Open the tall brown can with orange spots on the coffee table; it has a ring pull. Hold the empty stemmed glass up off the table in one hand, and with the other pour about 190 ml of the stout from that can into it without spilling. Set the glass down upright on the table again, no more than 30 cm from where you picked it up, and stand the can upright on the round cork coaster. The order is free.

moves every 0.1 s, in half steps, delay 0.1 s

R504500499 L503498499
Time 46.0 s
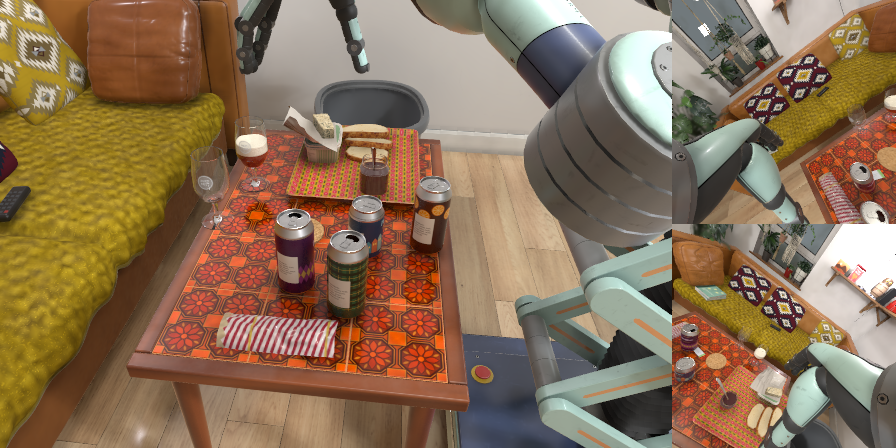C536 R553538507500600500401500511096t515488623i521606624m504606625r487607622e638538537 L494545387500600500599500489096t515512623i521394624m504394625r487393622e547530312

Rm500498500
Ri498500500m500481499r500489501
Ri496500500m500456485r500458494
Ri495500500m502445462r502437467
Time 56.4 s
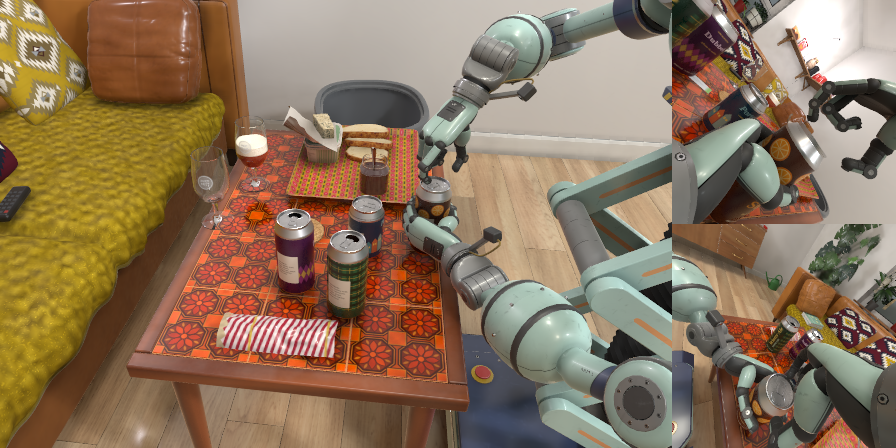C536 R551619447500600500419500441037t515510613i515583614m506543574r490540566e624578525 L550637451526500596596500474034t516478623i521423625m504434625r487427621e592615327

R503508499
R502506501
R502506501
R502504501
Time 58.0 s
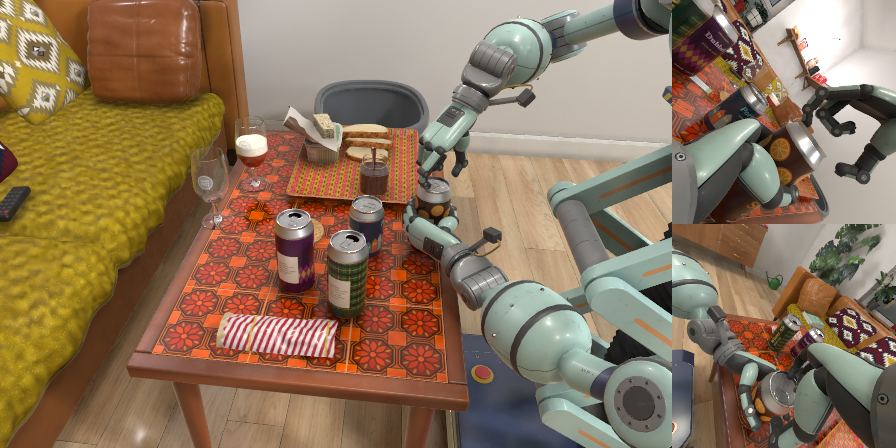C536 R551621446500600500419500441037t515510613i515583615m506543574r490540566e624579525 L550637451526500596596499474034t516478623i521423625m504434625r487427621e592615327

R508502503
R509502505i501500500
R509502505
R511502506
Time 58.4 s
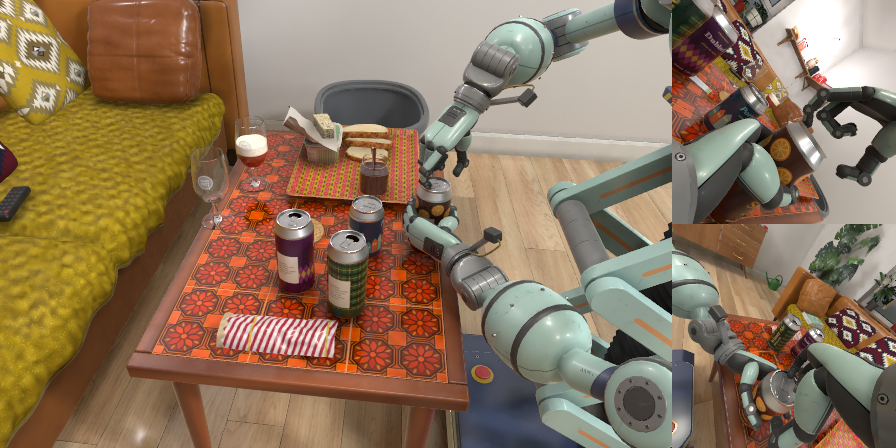C536 R552621447499600499419499441038t515510613i515585614m506543574r490540566e625579525 L550637451526500596596500474034t515478623i521424625m504434625r487427621e592615327

R511502506i501497500
R511502506
R511504506i501495500
R513504506i500494500
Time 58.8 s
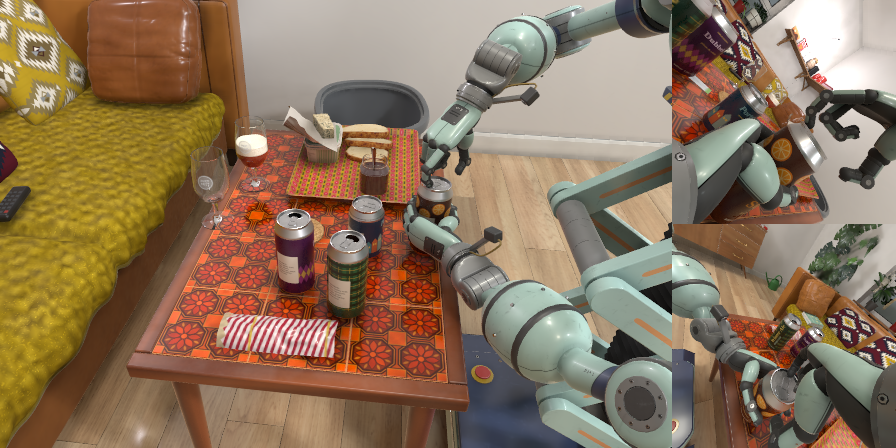C536 R553621448499600499419499441039t515510613i515587614m506543574r490540566e627577526 L550637451526500597597500474034t515478623i521424625m504434625r487428621e592615327

R513504506i500493500
R513504506i501492500
R511504506i501491500
Ri501490500
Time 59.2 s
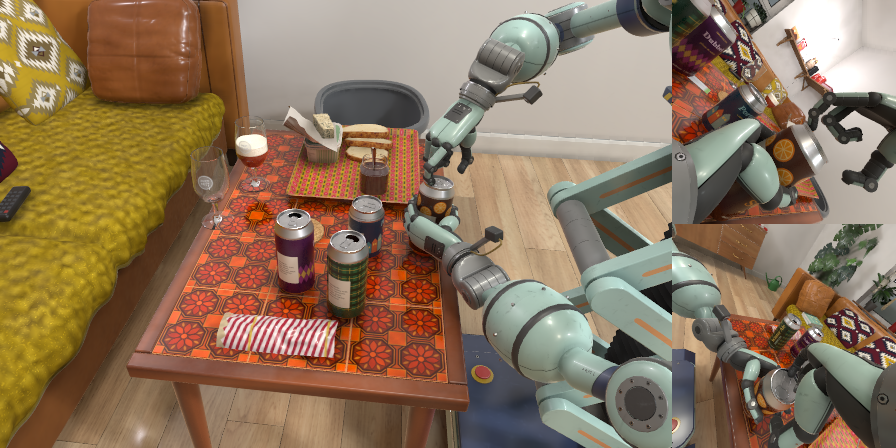C536 R554621449499600499419499441039t515510613i515587614m506543574r490540566e628576527 L551637452526500597597500474034t514479623i522424625m504435625r488428621e592616327

R508506503
R508506503i502490499
Ri502490499 Lt504486498i499506499m501505499r500502500
R508506503i502490499
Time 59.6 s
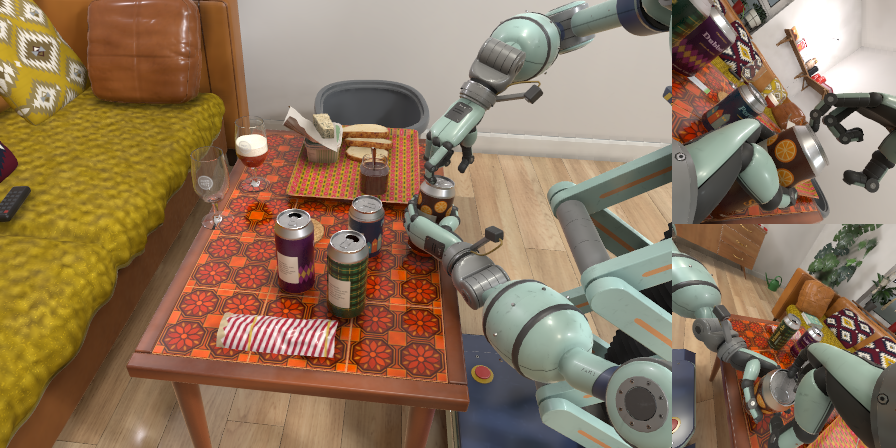C536 R555621449499600499419498441038t515510613i515585614m506543574r490540566e629575528 L551637452526501597597501474034t513479623i522425625m504435625r488428621e592616327

R509506503i502490500
R511504504i502489500
R513504506
R514504507 Lt505484497i499504499
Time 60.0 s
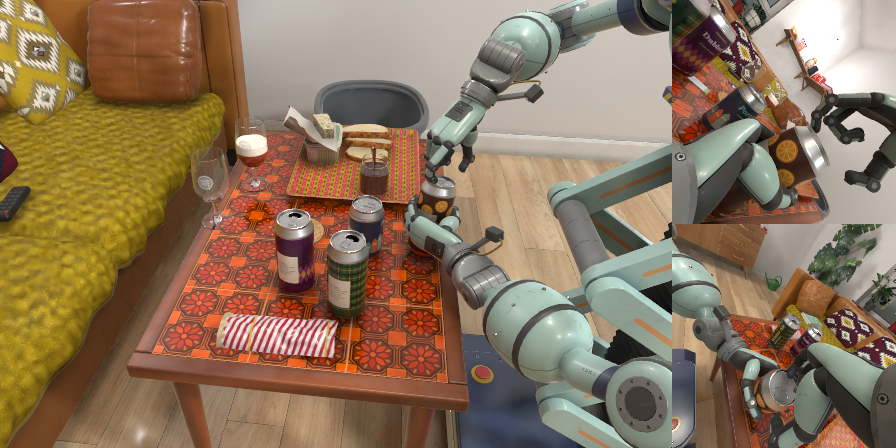C536 R555620449499600499419498441038t515510613i515585615m506543574r490540566e629575528 L551637452526501596596501474034t514480623i521426625m505435625r488428621e592616327

R515504505i502488499
R513506505
R513504505 Lt505484498i499502500
R515504505
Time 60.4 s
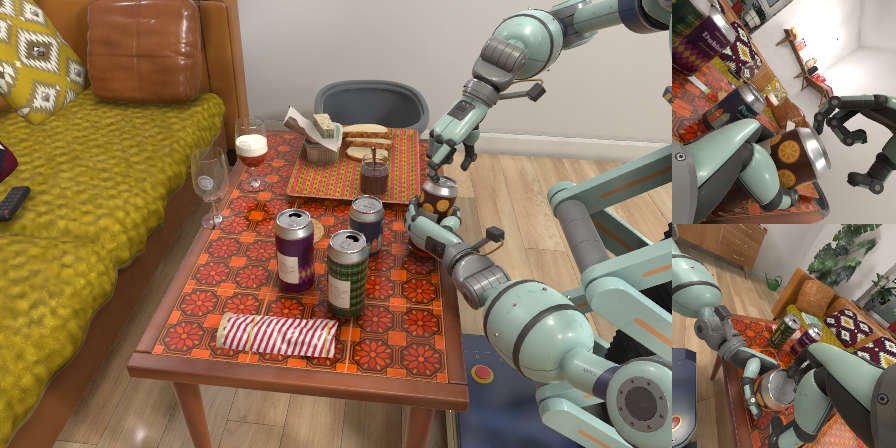C536 R556620450499600499419498441038t515510613i515585615m506543574r490540566e630574529 L551637452526501596596501474034t514480623i521427624m505436625r488428621e592616327

Ri502487498
Ri502486498
Lt506482498m499503499
Ri502485497
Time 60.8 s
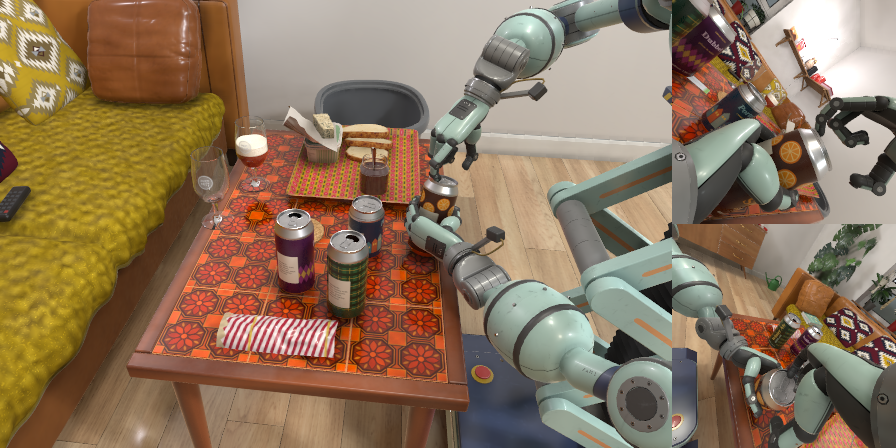C536 R557620451499600499419499441038t515510613i515585615m506543574r490540566e631573529 L551637452526501597597501474035t514482624i520426624m504436625r488428621e593616328

hold
R511506504 Lt507482497i500502500
R513504505
hold
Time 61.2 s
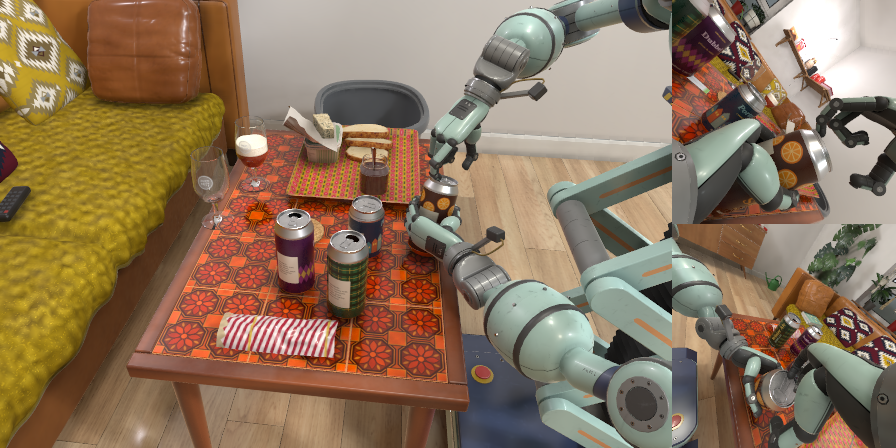C536 R557620451499600499419499441038t515510613i514583614m506543574r490540566e631572530 L551638452526501597596501474036t515482624i520426625m503436625r488427621e593616328

hold
Ri503486498
hold
R503498499501500498500
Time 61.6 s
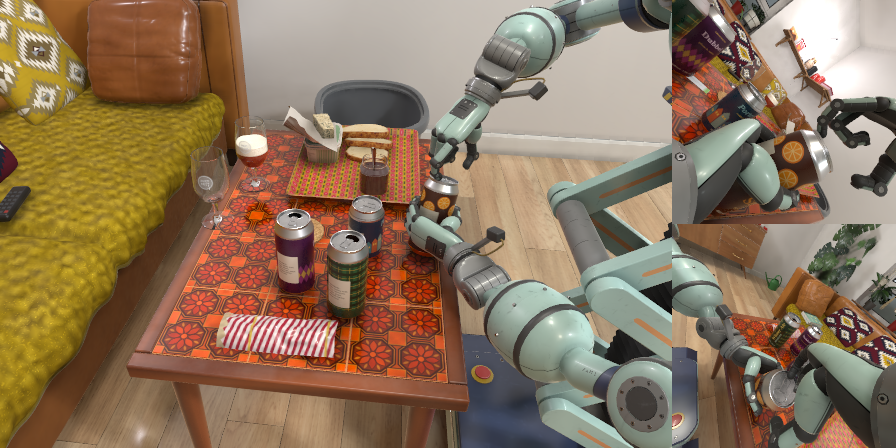C536 R557620451499600499419499441038t515510613i514583614m506543574r490540566e631572530 L551638452526501597597501474036t515482624i520426625m503436625r488427621e593616328

R506498500505500493500
R512498502511500487500
R510492501512500485500i499507501 Lt499486498i500507499m501505498r500502499
R506488502512500485500i498512502
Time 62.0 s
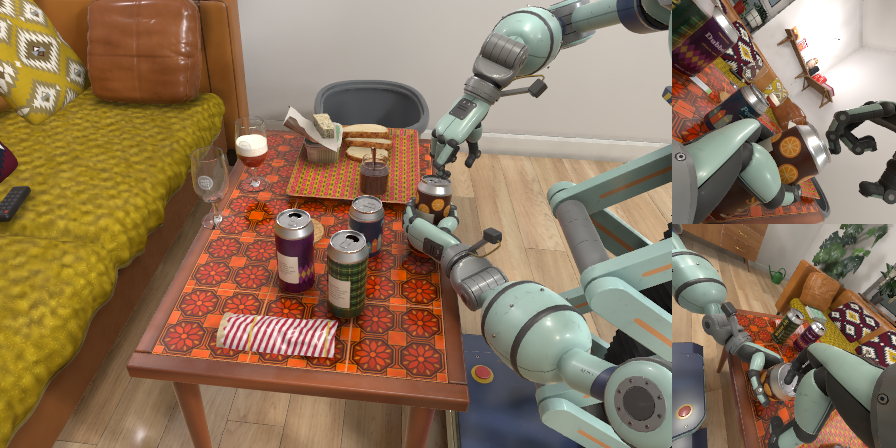C536 R559619452507600505419509442032t515510613i517572613m506543574r490540566e627574528 L550638451526500597597500474034t520478623i520424625m504435625r487429621e592615327

R504490501512500485500
R504490501512500485500i499505501
R504490501 Lt498486498
R506490502i500501500
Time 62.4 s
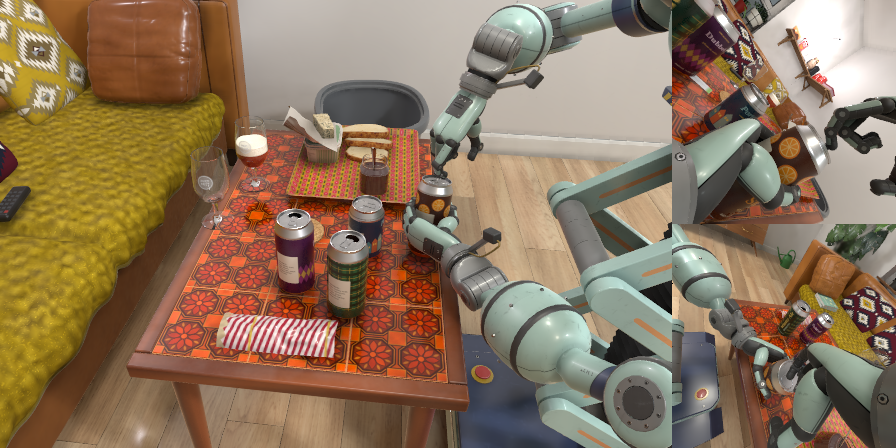C536 R559617452516598512421520442037t515510613i515582615m506543574r490540566e621575526 L550638451526500596596499474034t518479624i520424624m504435625r487429620e591615327

R508490503500500500500
R508490503
R506492502
R505492504
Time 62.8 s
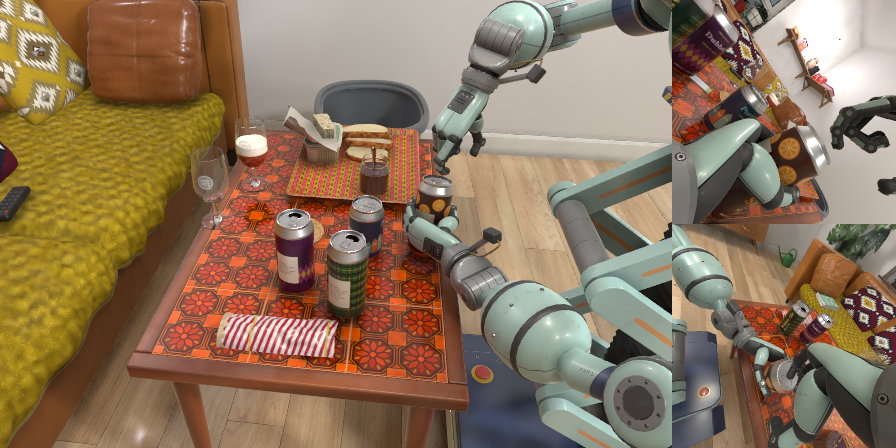C536 R560616453516598512421520442037t515511613i515583614m506543574r490540566e622574527 L550637451526500596596499474034t517479624i520425624m504435625r487429620e591615327

R505492504
R506492502
R506494502 Lt498486498i501505500r500501500
hold
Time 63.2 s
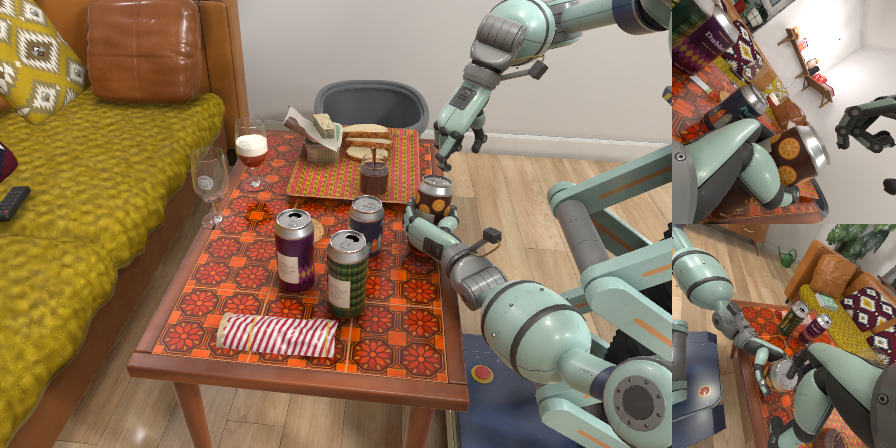C536 R561614453516598512421520442037t515510613i515583614m506543574r490540566e622573527 L550637451526500596596499474034t517479624i520425624m504435625r487429620e591615327

hold
hold
R497502497494502504500
R491504495489504509500
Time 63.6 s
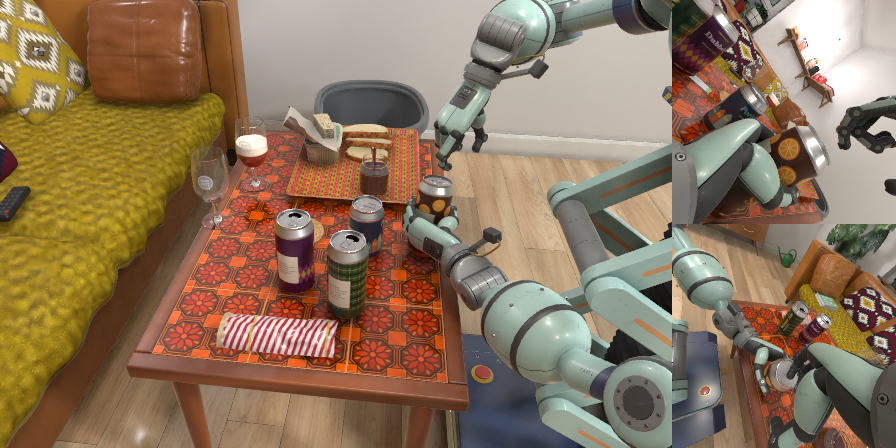C536 R561614453516598512421520442037t515510613i515583614m506543574r490540566e622573528 L550637451526500596596499474035t516479624i521424625m504435625r487429621e591615327

R483506494481506517500
R477510492476508521500
R477512492476508519500
R480512491481506517500
